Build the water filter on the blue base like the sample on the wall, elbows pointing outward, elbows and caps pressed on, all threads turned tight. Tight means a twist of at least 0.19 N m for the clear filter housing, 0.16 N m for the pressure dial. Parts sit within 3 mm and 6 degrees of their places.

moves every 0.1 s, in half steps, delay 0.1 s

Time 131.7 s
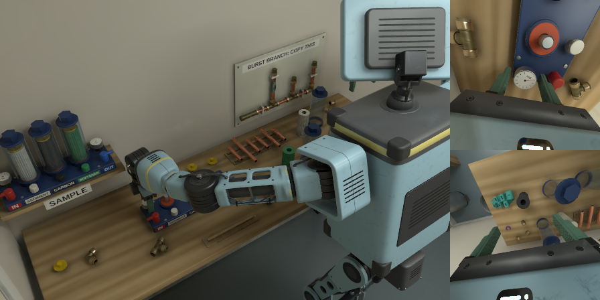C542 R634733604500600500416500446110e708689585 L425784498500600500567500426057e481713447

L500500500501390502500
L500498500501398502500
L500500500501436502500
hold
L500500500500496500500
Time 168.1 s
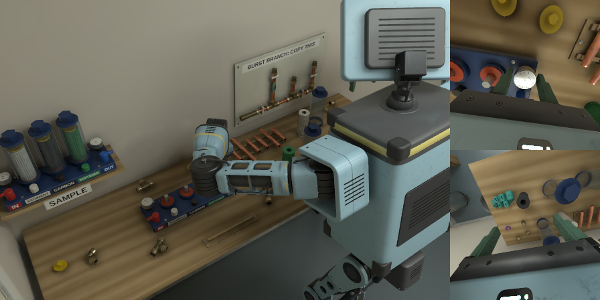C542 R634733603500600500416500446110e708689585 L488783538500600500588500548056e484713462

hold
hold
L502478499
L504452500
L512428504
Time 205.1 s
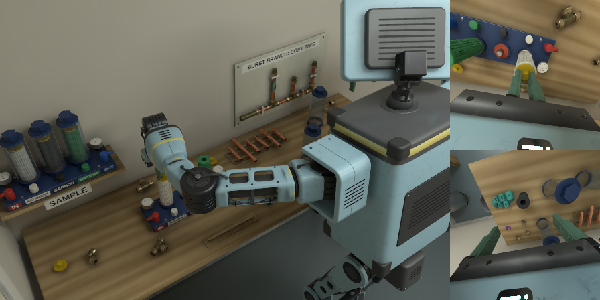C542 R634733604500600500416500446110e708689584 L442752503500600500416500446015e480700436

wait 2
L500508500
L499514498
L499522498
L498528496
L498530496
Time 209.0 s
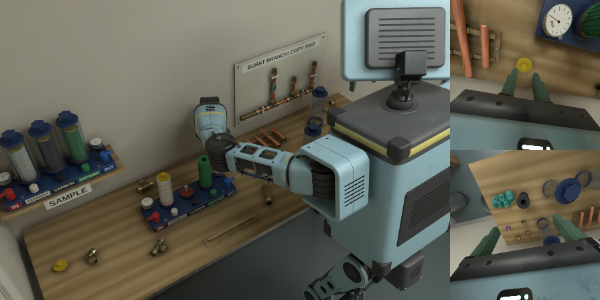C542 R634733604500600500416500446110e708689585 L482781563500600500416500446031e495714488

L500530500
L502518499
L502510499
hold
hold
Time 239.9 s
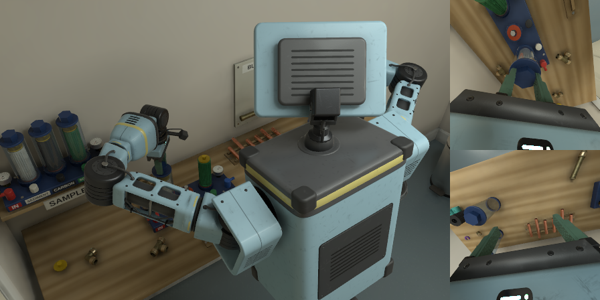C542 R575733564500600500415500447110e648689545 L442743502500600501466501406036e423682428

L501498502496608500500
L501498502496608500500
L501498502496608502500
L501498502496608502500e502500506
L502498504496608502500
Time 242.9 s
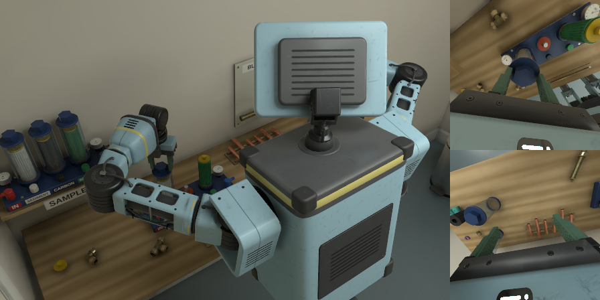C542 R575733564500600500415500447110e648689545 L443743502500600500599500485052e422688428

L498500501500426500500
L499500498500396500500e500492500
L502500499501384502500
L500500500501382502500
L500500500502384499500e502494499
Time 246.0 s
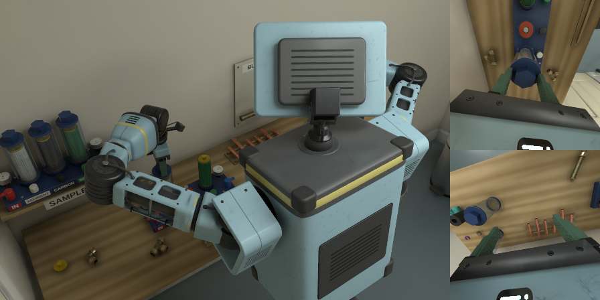C542 R575733565500600500415500447110e648689545 L442744503500600500537500407043e423681429

hold
hold
L500500500500502500493
L500500500500526500504
L500500500500566500500e499500498
L500500500500596500500
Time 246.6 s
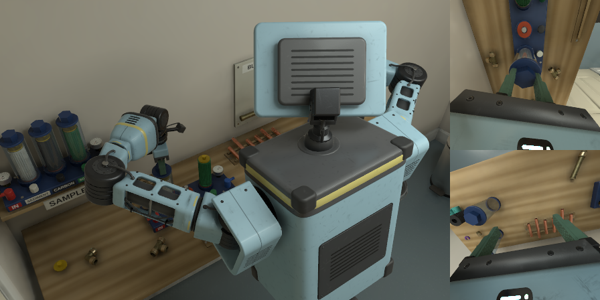C542 R575733565500600500415500447110e648689545 L442744503500600500515500401036e423681428

L500500500497606499500
L500500500497608499500e500504500
L500498500497608499500
L501498502498608501500
L501498502496608502500
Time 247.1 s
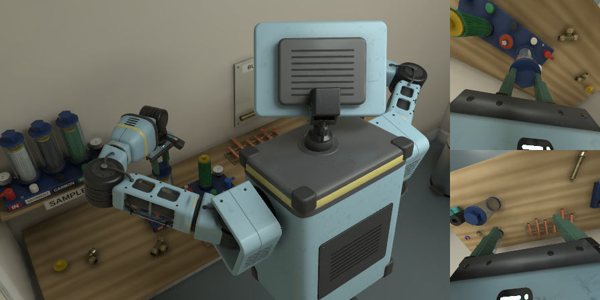C542 R575733565500600500415500447110e648689545 L442744502500600501425501434036e422683428

L501498502496608502500e502500506
L501498502496608502500
L501498502496608502500
L503498503496608502500e501502508
L503498503497608503500
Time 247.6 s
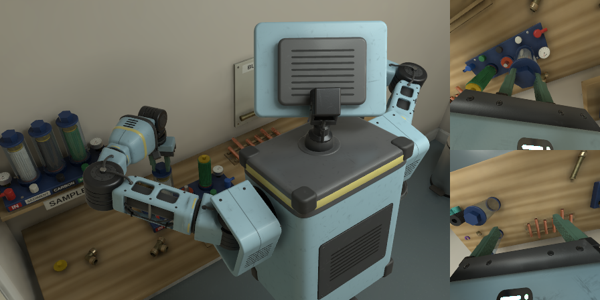C542 R575733565500600500415500447110e648689545 L442744502501600501404501528036e422685427

L503498503499608503500
L503498503499608503500e502500506
L505498502499608503500
L505496502499608503500
L505496502499608503500
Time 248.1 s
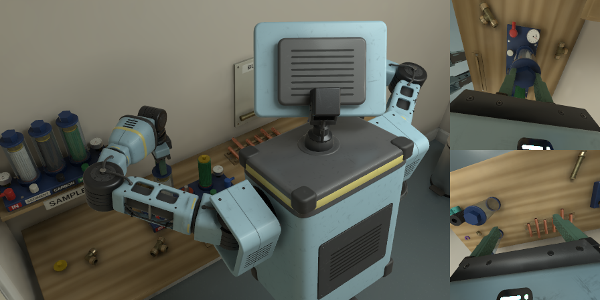C542 R575733565500600500415500447110e648689545 L442744502501600500473500596036e422686428

L505496502499608503500e500498504
L504496500499608503500
L504496500499608503500
L504496500498608501500e502500504
L504496500498608501500
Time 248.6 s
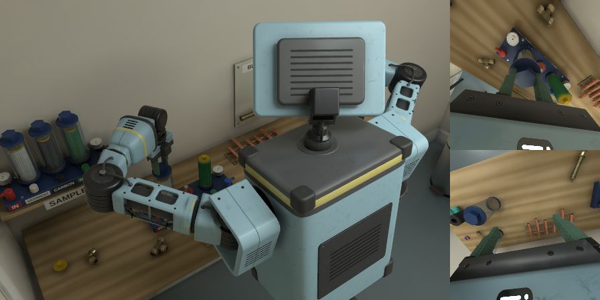C542 R575733565500600500415500447110e648690545 L442744503501600500559499581036e422687428

L504496500498608501500
L504496498499608503500e501500502
L504496498499608503500
L504496498499584503500
L504494498499542503500
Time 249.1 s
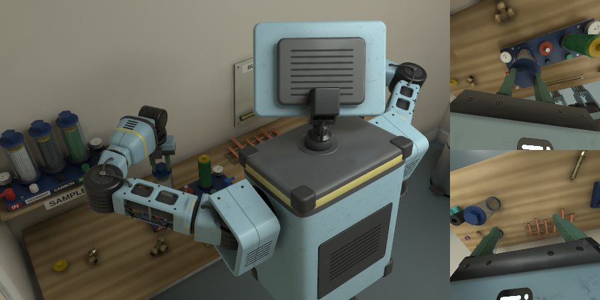C542 R575733565500600500415500447110e648689545 L442744503501600500600499490036e422689428

hold
hold
L504494498499500503516
hold
hold
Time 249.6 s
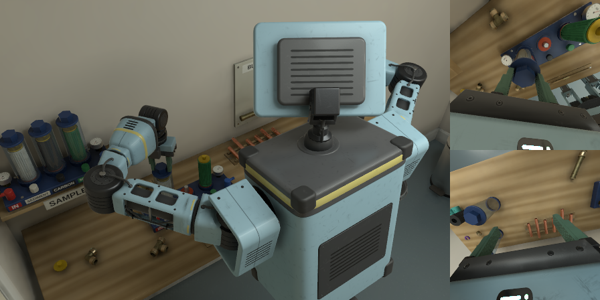C542 R575733565500600500415500447110e648689545 L443743502500600500599500485052e422688428

L498502501
L498502501500492500500
L500500500500456500500
L500498500500418500500e502492499
L500500500500398500500
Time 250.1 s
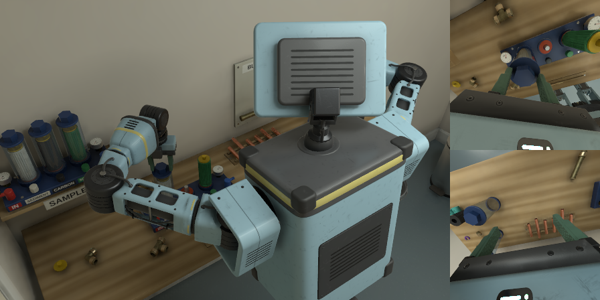C542 R575733565500600500415500447110e648689545 L442744502500600500599500517052e422688428

L500500500501396502500
L500504500500396500500e500496500
L500500500503396501500
L500498500503394501500
L500500500500394500500e500494500
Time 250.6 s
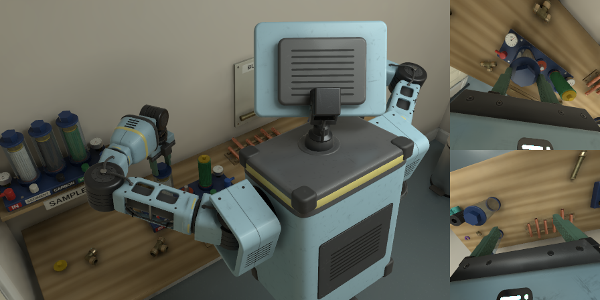C542 R575733565500600500415500447110e648689545 L443744503500600500541500591052e422687428

L500500500500396500500
L500500500500396500500
L500500500502394499500e501492497
L499500498502394499500
L500500500501396502500
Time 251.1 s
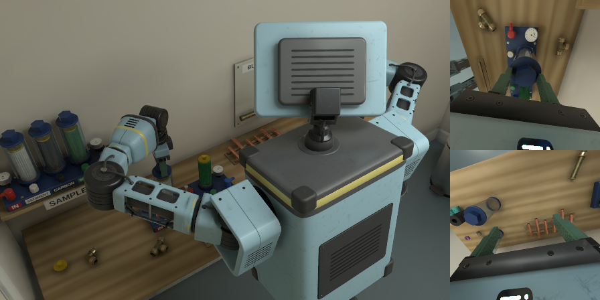C542 R575733565500600500415500447110e648689545 L442744503500600500447500585052e422685428

L500502500500396500500e501496502
L500500500500396500500
L500500500500402500500
L500500500500438500500
hold
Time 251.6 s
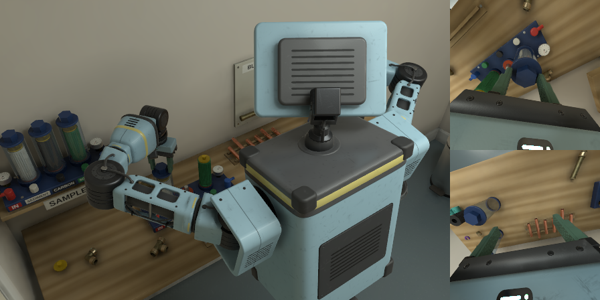C542 R575733565500600500415500447110e648689545 L443744503500600500401500516052e422685429

hold
hold
L500500500500500500478
hold
hold
hold
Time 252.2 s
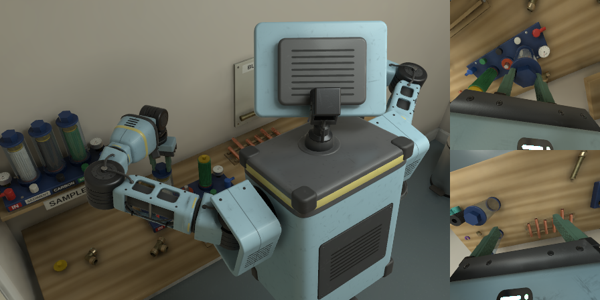C542 R575733565500600500415500447110e648689545 L442744503500600500401500514036e422685428

hold
L502500499500500500493
L502500499500524500504e499494498
L502500499500566500500
L502500499500596500500
L502500499500606500500e500504500
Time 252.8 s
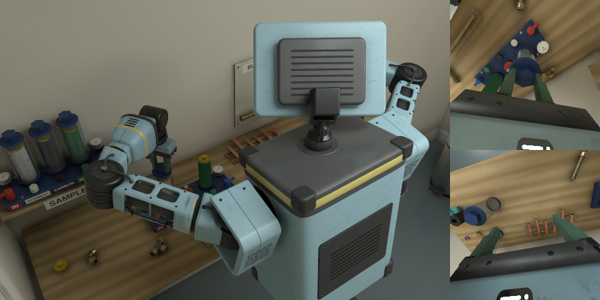C542 R575733565500600500415500447110e648689545 L442744503500600500415500553036e422685428

L502500499500606500500
L503500501497606499500
L503500501497606499500e501504502
L502500499497606499500
L502498499497606499500
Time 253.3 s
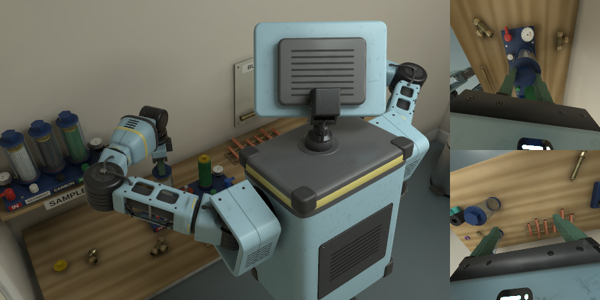C542 R575733565500600500415500447110e648689545 L442744502500600501498499600036e422687428

L503498501498606501500e500502504
L503498501496606502500
L503498501496606502500
L503498501496590502500e502500504
L503498501496564502500
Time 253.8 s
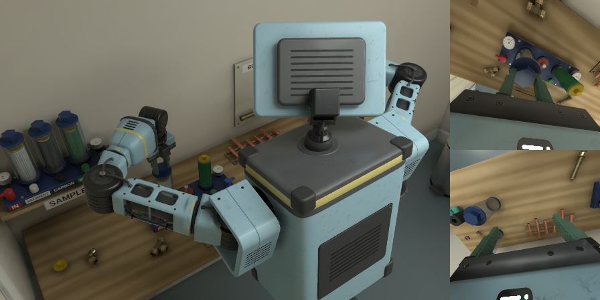C542 R575733564500600500415500447110e648689545 L442744502501600501580499560036e422688428

L503498501496542502500
L503498501498528501500
L503498501498518501500
L503498501498510501500
hold
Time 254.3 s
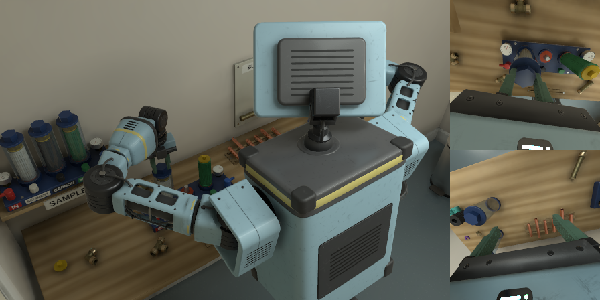C542 R575733565500600500415500447110e648689545 L442744502501600500591499541036e422688428

hold
L503498501498504501516
hold
hold
hold
hold
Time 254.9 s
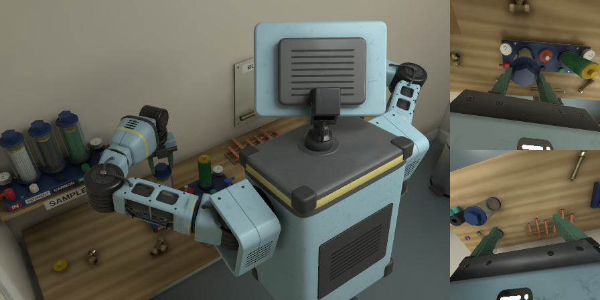C542 R575733565500600500415500447110e648689545 L443744502500600500592500540052e422688428

hold
L500476500501498502500
L499452498503492501500
L497444493502468499500e502472488
R502500504500502500460 L494454485500442500500e501474487
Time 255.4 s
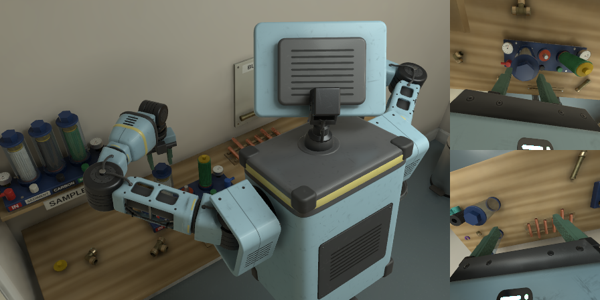C542 R575733565500600500415500447110e648689545 L442738502500600501590500544052e422686428

R508502518500510500460 L494472481500426500500e498484486
R516504539500522500460 L493492479500418500500e496494480
R525504565500536500460 L493498479500414500500e495496478
R532502588500548500473 L493498479500414500500e497494477
R539508599500556500500 L493504477500414500500e495498478
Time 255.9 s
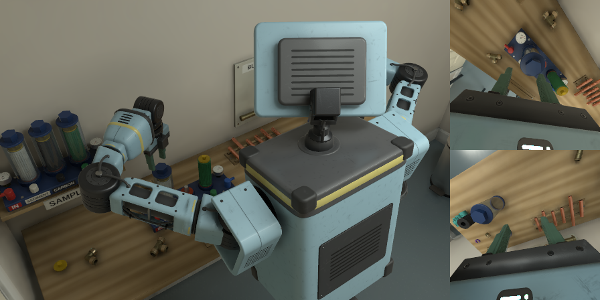C542 R580734578500600499404500470052e648690545 L440733496500600500530500596052e421682422

R540504602502558499500 L493498479503416501500e497496477
R540508602500558500500 L495500476500416500500e496500480
R539504605500558500500 L493496479500414500500e498496479
R539508605500558500500 L493502477500414500500e498498479
R538504601502558499500 L493498479502416499500e499496477
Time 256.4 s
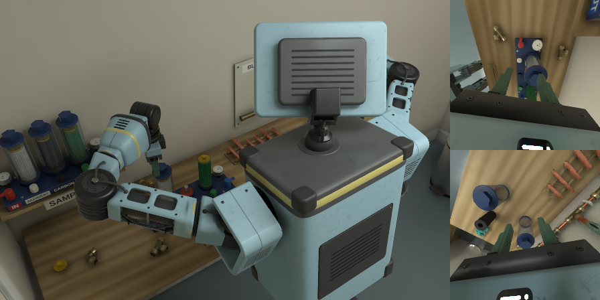C542 R591735606500600499403500524052e641690548 L439732490499600500452500588052e420681415

R535506589502552499500 L493500479500422500500
R529504581502544499500 L494500481500428500500
R524512568502536499500 L495500483500426500500
R517526551502528499500 L494500481500422500500
R511532532502518499500 L493498479500418500500e499496477
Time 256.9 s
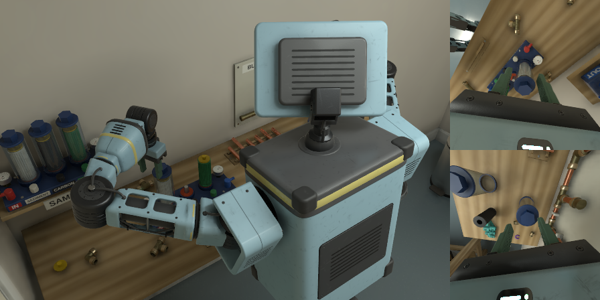C542 R599739626500600499420500559052e623690553 L437732485500600500406500534052e420682410

R505530513 L493498477500414500500e500494478
R502522504 L495498478502414499500e500500478
R500512500 L495500478502416499500e500500474
R498504501 L494498481500428500500
R500504500 L496500486500446500500
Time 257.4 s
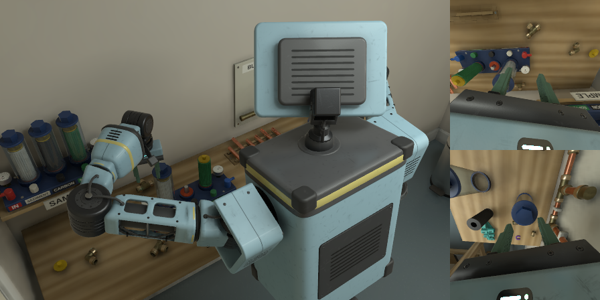C542 R600744628500600500421500562052e622692554 L435732479500600500408500460052e420681404

R500504500 L497502493500468500500
L498500496500486500500
hold
hold
hold
R496518495
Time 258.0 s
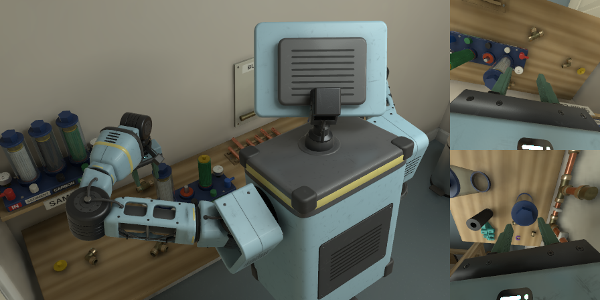C542 R600744628500600500421500562052e622692554 L435732478500600500416500446052e420681403

R492536492
R496544495
R497538499
R500524500
hold
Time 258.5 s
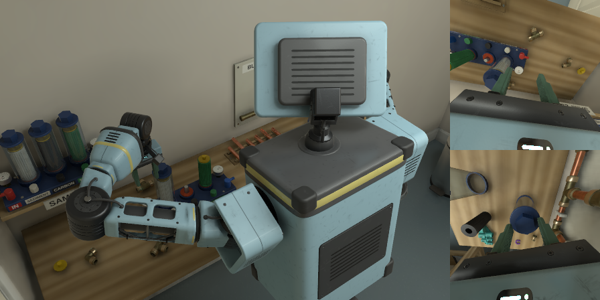C542 R599753626500600500421500562052e624697554 L435732478500600500416500446052e420681403

hold
R500500500500500500460
R500500500500500500460
R498500501500500500460
R500500500500500500490
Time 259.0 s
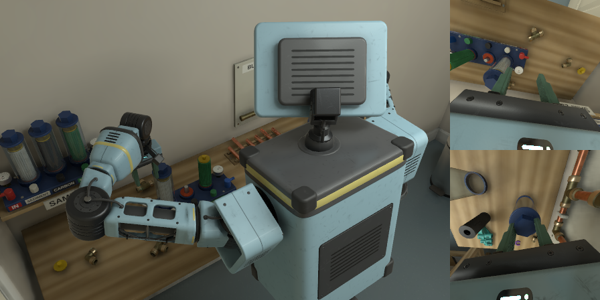C542 R599753626500600500421500562036e624697554 L435732478500600500416500446052e420681403

R500500500500500500490
R500500500500500500490
hold
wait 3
R499476498
R496452495500496500500
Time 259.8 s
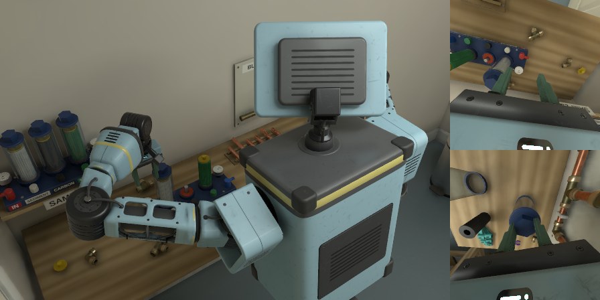C542 R599752626500600500421500562036e624696554 L435732478500600500416500446052e420681403

R483434485502484499500
R468434470502468499500 L500500500
R449460454500450500500
R432494440498434501500
R425516434498426501500
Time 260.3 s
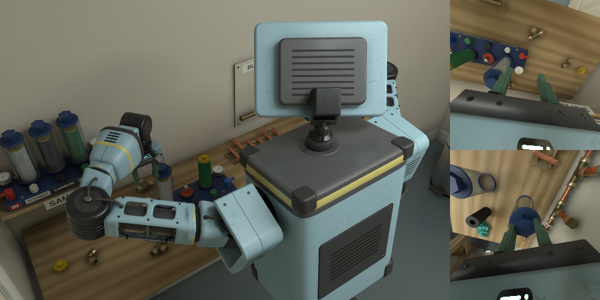C542 R588741617501600500404500530036e629691552 L435732478500600500416500446052e420681403

R424520432501426502500
R428518437501430502500
R438516444500438500500
R453512459500454500500
R470508475500472500500
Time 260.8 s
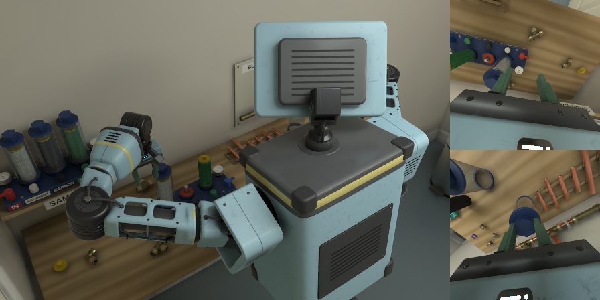C542 R570745601500600501404500470036e630694552 L435732478500600500416500446052e420681403

R486504488498488501500
R496502495498496501500
hold
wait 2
B500504501
B500512502
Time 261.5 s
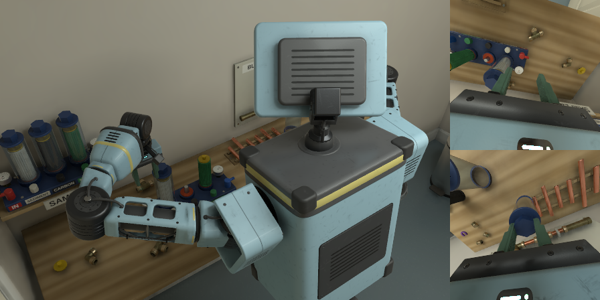C542 R568746600500600500406500465036e629694552 L435732478500600500416500446052e419681402

B500520502
R494496496 B500526503
B500530504
B500531504
B500529504
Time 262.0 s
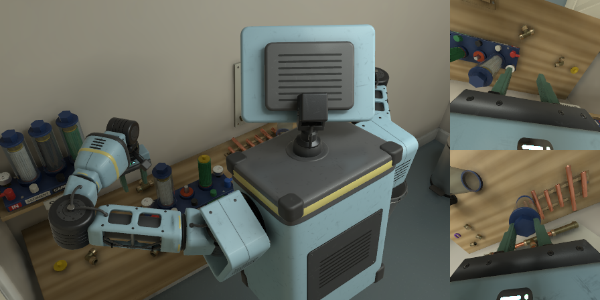C542 R556746593500600500407500464036e615694546 L424732470500600500416500445052e408681393

B500525503
B501520502
B501513502
hold
R503500503500500500500
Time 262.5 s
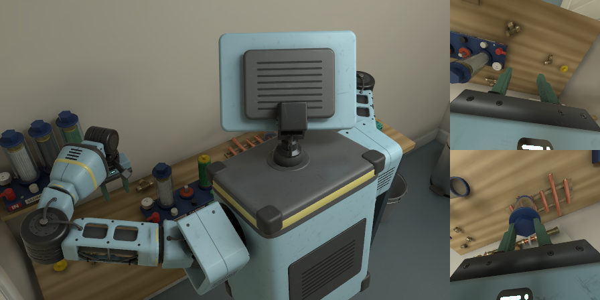C542 R545746587500600500407500463036e607694542 L414732463501600500417501445052e400681388

R505500502
hold
hold
R497494499
R500476500
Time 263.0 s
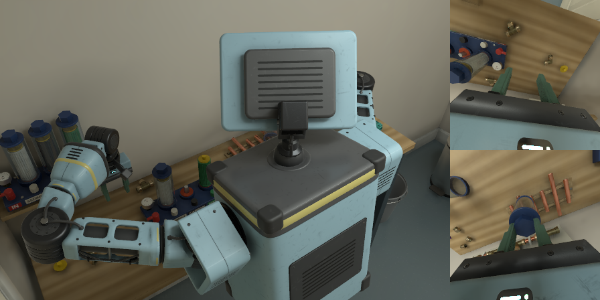C542 R545746588500600500407500463036e607694542 L414732463500600500417500445052e401681387

R499452498
R488426488500494500500
R475412476500488500500
R455420458500482500500
R442440444499474498500
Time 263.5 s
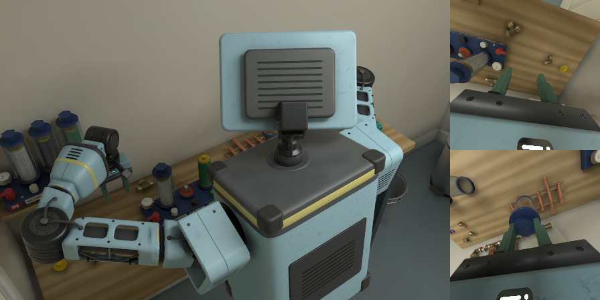C542 R541729584500600500409500458036e603687542 L414732463500600500417500445052e401681387

R432454435499470498500
R429460432500468500500
R425464429501468502500
R425466429500468500500e447476498
R426466431500468500500e444470495
